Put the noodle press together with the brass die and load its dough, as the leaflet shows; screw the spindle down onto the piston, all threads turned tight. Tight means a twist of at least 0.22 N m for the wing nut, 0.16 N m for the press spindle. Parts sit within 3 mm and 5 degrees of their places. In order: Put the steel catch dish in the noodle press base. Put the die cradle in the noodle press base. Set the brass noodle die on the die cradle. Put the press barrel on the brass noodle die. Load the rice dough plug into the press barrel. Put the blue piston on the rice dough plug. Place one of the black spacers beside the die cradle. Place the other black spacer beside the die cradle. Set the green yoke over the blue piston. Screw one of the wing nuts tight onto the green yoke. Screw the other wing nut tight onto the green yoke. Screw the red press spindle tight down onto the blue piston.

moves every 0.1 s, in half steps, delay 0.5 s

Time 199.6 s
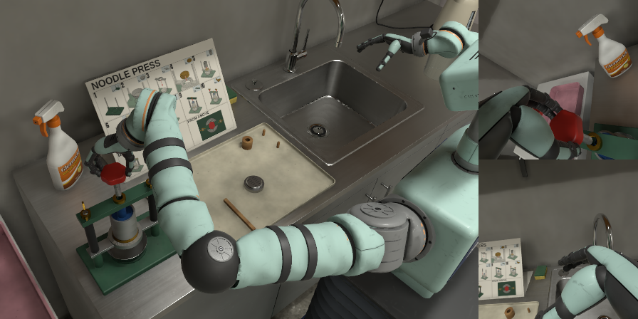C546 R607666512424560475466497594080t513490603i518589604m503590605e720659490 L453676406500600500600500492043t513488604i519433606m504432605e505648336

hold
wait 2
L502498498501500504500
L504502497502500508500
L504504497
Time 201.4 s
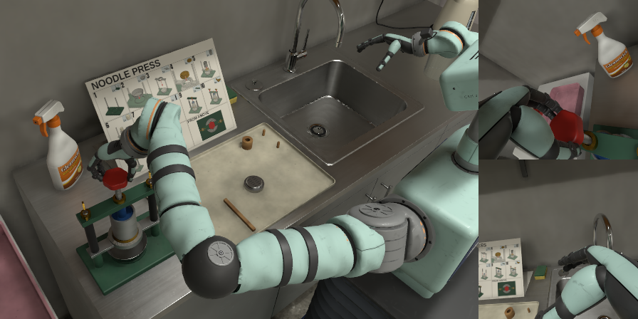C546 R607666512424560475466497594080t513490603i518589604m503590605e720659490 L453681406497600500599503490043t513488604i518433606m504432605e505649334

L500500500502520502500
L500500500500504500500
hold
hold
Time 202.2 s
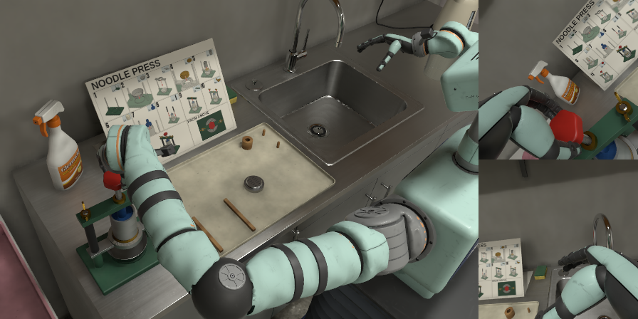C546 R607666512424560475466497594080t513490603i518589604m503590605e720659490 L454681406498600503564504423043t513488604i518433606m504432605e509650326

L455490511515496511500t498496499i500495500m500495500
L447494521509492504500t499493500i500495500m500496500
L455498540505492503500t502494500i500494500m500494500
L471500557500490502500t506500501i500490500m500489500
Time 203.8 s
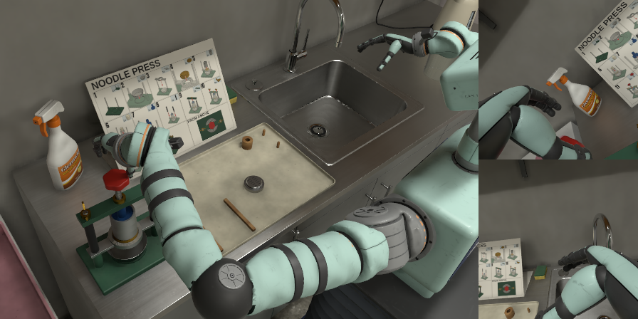C546 R607666512424560475466497594080t513490603i518589604m503590605e720659490 L452679410483597515575523437069t520502604i518421606m503421605e510649323

L469500545500490502500t502490502
L492498551500490502500t506490502
L521496543500490502500t509493502
L544494524500490502500t510497501
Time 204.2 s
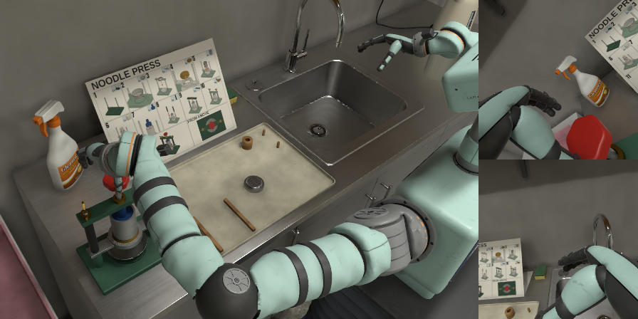C546 R607666511424560475466497594080t513490603i518589604m503590605e720659490 L445679405483598513578521441075t511509603i518421606m503421605e510649324

L555494497500490500500t508501500
L556496474500492500500t506506500
L540498457500492500500t501509499
L520498447500492500500t497510499
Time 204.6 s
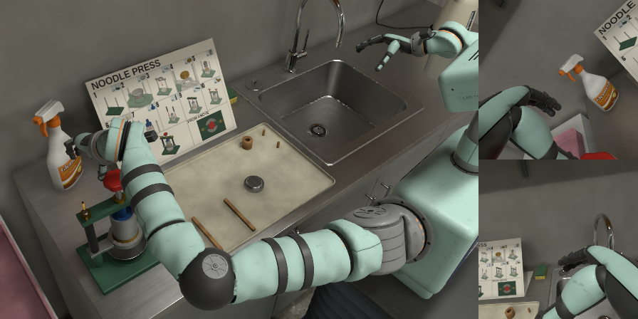C546 R606666512424560475466497594080t513490603i518589604m503590605e720659490 L439680414482598512582521447064t507497604i518421606m503421605e505654333

L492500451500492500500t494509499
L467502460500492498500t493506499
L451502480500492498500t491501500
L441500502500490500500t491496500
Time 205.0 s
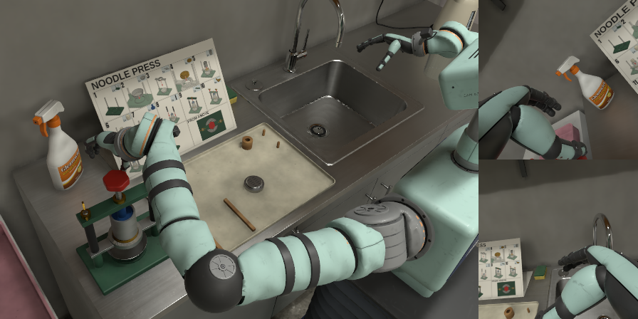C546 R607666512424560475466497594080t513490603i518589604m503590605e720659490 L450680412481597511586522453061t521494605i518421606m503421605e508651328

L446502525500490500500t495492501
L462502543500492502500t502491501
L490498549500490502500t506493501
L519496543500490502500t509495501
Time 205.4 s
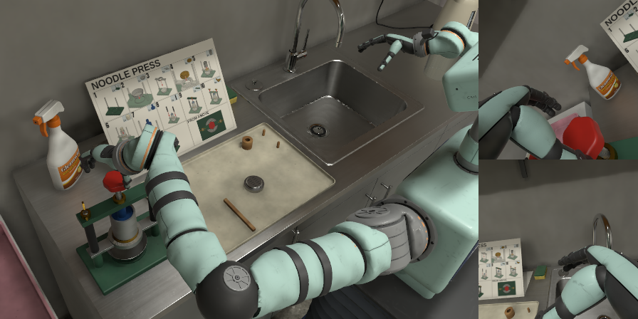C546 R608666511424560475466497594080t513490603i518589604m503590605e720659490 L447680404481598510588522458074t517508603i518421606m503421605e510649324

L546496525500490502500t509499501
L560496504500490502500t508503501
L557496478500490500500t505509500
L545498460500492500500t500511500
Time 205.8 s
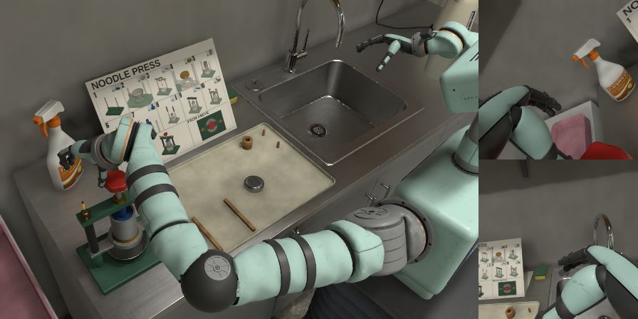C546 R606666511424560475466497594080t513490603i518589604m503590605e720659490 L437681410481598508591521465065t505498603i518421606m503421605e504655335

L520498451500492500500t496510499
L495500448500492498500t493508499
L470500461500492498500t493503500
L450500478500492500500t494500500
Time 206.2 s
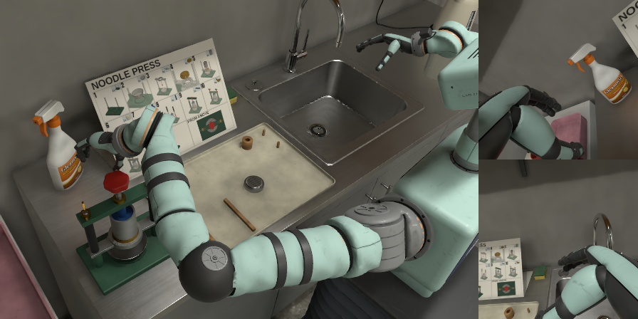C546 R607666512424560475466497594080t513490603i518589604m503590605e720659490 L448681413479598507593522472059t519493605i518421606m503421605e505653333

L445500499500492500500t495495501e485510528
L447502519498490500500t499491502
L465500538500490502500t505490502
L489498547500490502500t509491502
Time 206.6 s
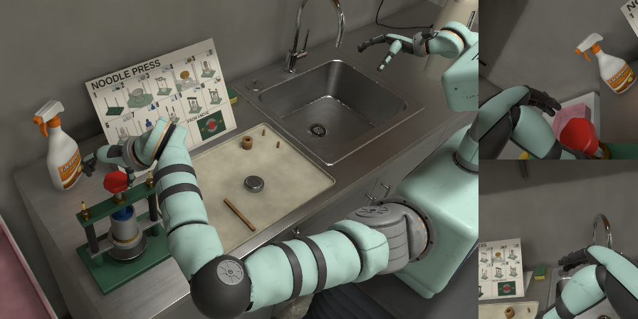C546 R607666512424560475466497594080t513490603i518589604m503590605e720659490 L449681404479598506595522477072t516505604i518421606m503421605e508650327

L519498543500490502500t512495501
L543496530500490502500t511500500
L559496508500492502500t508505500
L560496486500492500500t504509500
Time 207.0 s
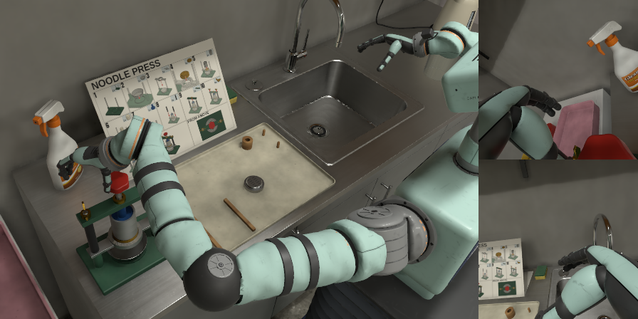C546 R607666511424560475466497594080t513490603i518589604m503590605e720659490 L438681404479598504596521483070t503504603i518421606m503421605e505652332

L546498464500490500500t498511499
L525498454500490500500t495509499
L496500452500492498500t494507499
L471502459500492498500t493502500
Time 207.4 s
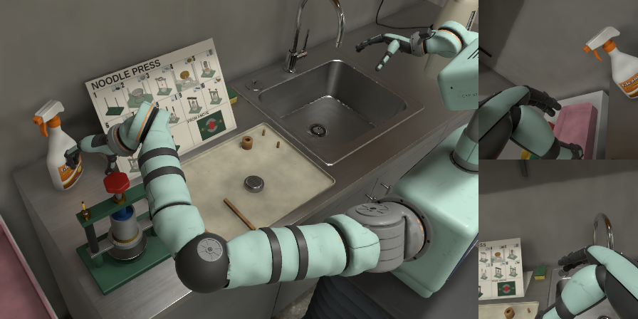C546 R606666512424560475466497594080t513490603i518589604m503590605e720659490 L442681412478598503597522490057t516491605i518421606m503421605e503654339

L454500473498492500500t492498500
L441500490500492500500t494493501
L444502514500490500500t500491501
L458502535500490500500t505492501
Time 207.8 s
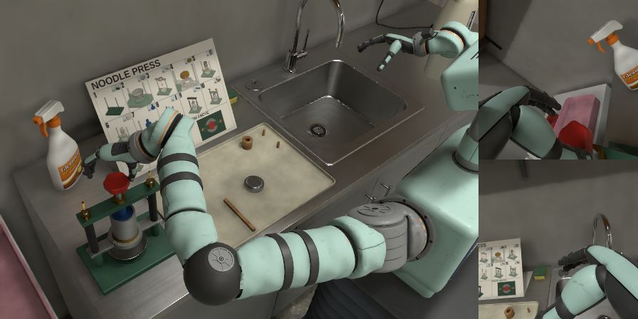C546 R607666512424560475466497594080t513490603i518589604m503590605e720659490 L450681404478598501597522497071t519505604i518421606m503421605e506651331

L489500545500490502500t509494502
L518496545500490502500t510498501
L543494532500492502500t509502501
L560494514500492502500t507506500
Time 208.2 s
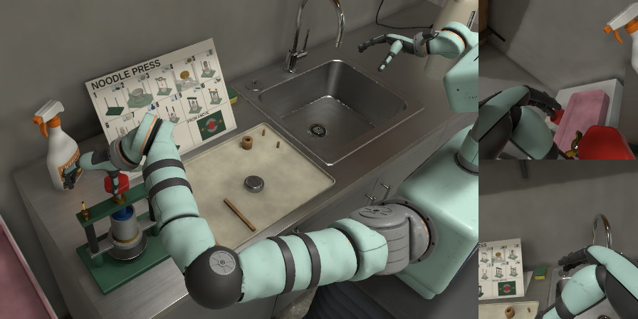C546 R608666511424560475466497594080t513490603i518589604m503590605e720659490 L441681400479598500598521502072t505505603i518421606m503421605e505652333

L560496492t502510500
L549498471t497510499
L526498458t495509499
L499498453t493505499
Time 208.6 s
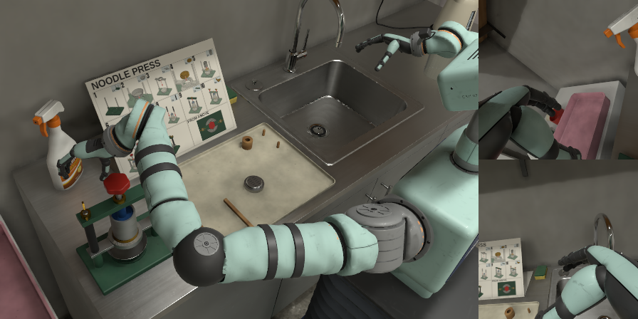C546 R606666512424560475466497594080t513490603i518589604m503590605e720659490 L439682409479598498597521509058t512492605i518421606m503421605e502655343

L473500459t493501500
L457500470t494498500
L466500485t496493501
L485500495t501492501
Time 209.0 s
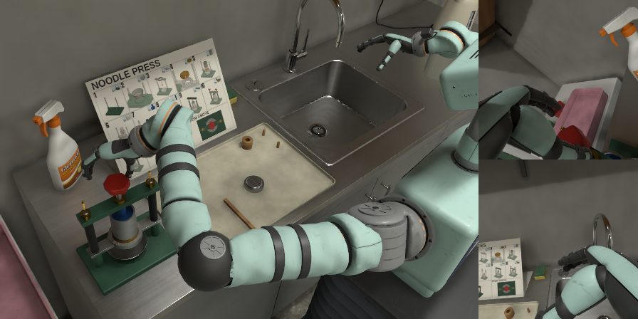C546 R607666512424560475466497594080t513490603i518589604m503590605e720659490 L450682407478597498597522512067t519501605i518421606m503421605e503653339

Lt504492501
Lt505493501
Lt506494501
Lt507495501
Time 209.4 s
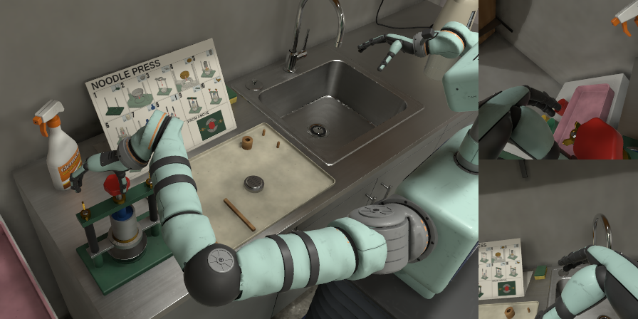C546 R608666512424560475466497594080t513490603i518589604m503590605e720659490 L445682399479598498597521512074t508507603i518421606m503421605e505652333

L501496504t508496501
L486498509t509496501
L464500516t510497501
L463500528t511498501
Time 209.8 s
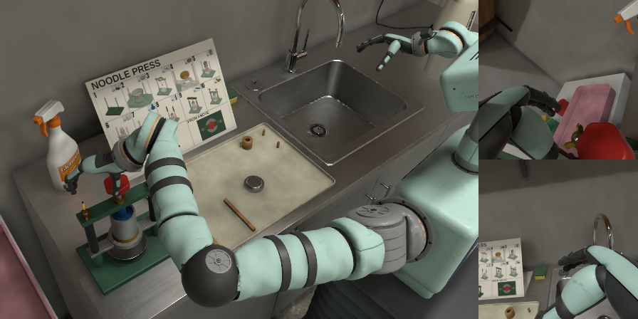C546 R607666512424560475466497594080t513490603i518589604m503590605e720659490 L444682398479598497597521512067t507501604i518421606m503421605e505652333

L474500540t511500501
L495498544t509503500e488504539
L517496541t502504500
L534494528t496503500
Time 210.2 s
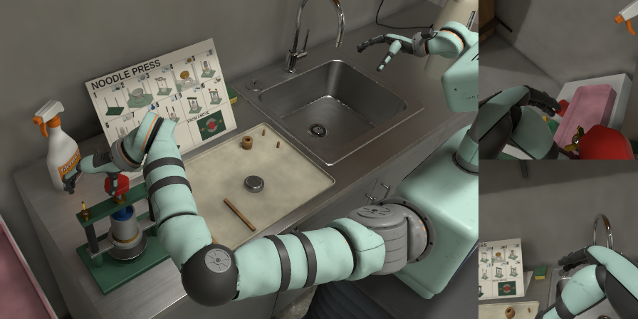C546 R607666511424560475466497594080t513490603i518589604m503590605e720659490 L440683399479598497597521512063t508497604i518421606m503421605e504654336

L548496513t494503500
L549496500
L546498484t494503499
L533498471t493503499
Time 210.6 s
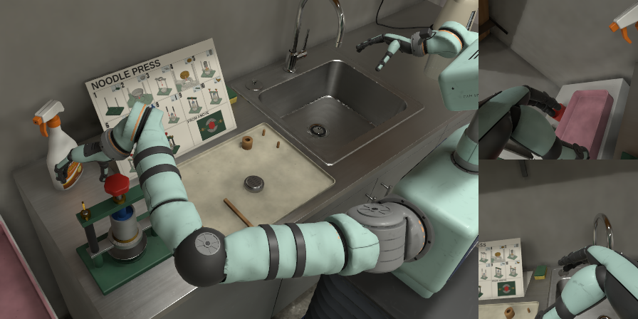C546 R607666512424560475466497594080t513490603i518589604m503590605e720659490 L438683408479598497597521512064t519497605i518421606m503421605e501655344

L517498462t492502499
L497500458t492500499
L477500458t493498500
L480500461t495496500
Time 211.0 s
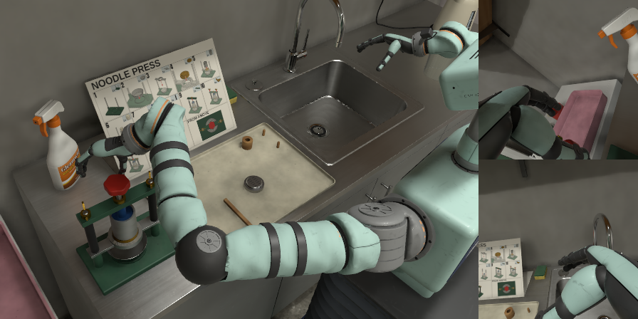C546 R607666512424560475466497594080t513490603i518589604m503590605e720659490 L447683410478598498597522512065t518498605i518421606m503421605e502655343

L495500466t499495501m500499500
L514502489500500492500t502497501
L528502519502500479500t504498501m500501500
L526504537503500473500m500501500
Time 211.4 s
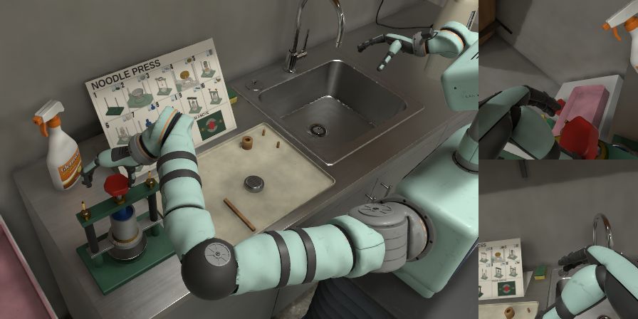C546 R608666512424560475466497594080t513490603i518589604m503590605e720659490 L449683401478598498597522512072t509505603i518421606m503421605e505652334

L513506544505500473500t503489501i499506501m500504500
L505504534504500481500t502498500i500502500m500503500
L502498512t501493500i500504500m500503500
R501496496 Lt501504499i500496499m500501500
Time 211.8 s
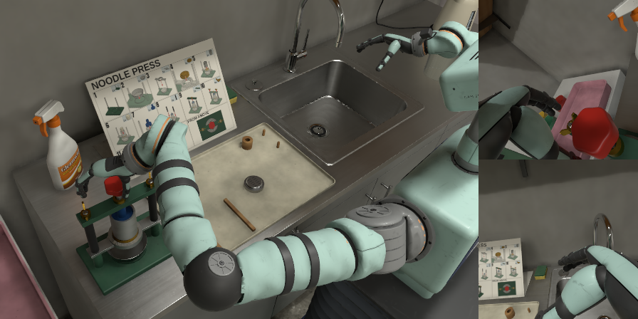C546 R607666512424560475466497594080t513490603i518589604m503590605e720659490 L451684399486599498598514512067t510501604i518421606m503420605e505651333

L503496495500500500500t500501500i500498500
Lt500503500i500499500
Li500502500
L500498498
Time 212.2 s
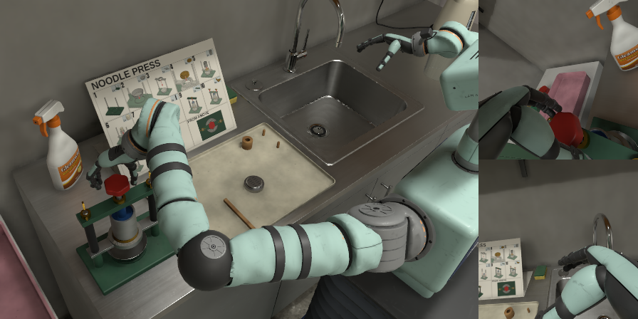C546 R607666512424560475466497594080t513490603i518589604m503590605e720659490 L453686407500600500599500512059t512495605i518424606m503424605e503653339

L499498496
L501498494500482500500
L503498495500458500500
L502496498500462502500
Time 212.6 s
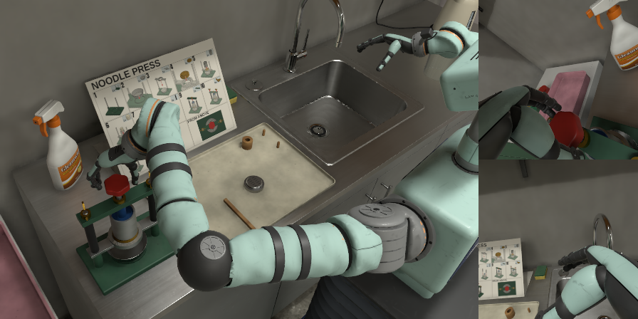C546 R607666512424560475466497594080t513490603i518589604m503590605e720659490 L453686406500600500599500512061t513497605i518423606m503424605e503653340

L500496500500482502500
hold
Lt500501500i500499500m500501500
Lt500495500i500505500m500507500
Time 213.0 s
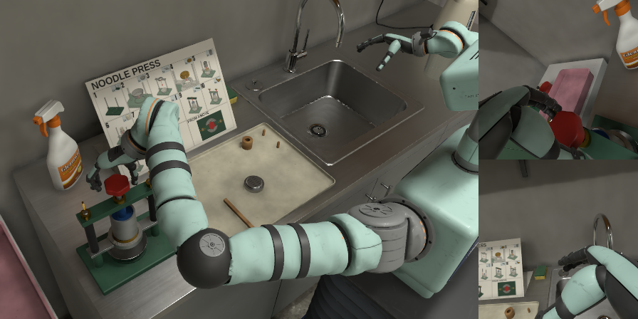C546 R607666512424560475466497594080t513490603i518589604m503590605e720659490 L453686406501600500597499522061t513497605i518424606m503424605e503652340

Lt500490500i500510500m500512500
Lm500511500
Lt500491500i500509500m500505500
Lt500501500i500501500m500501500
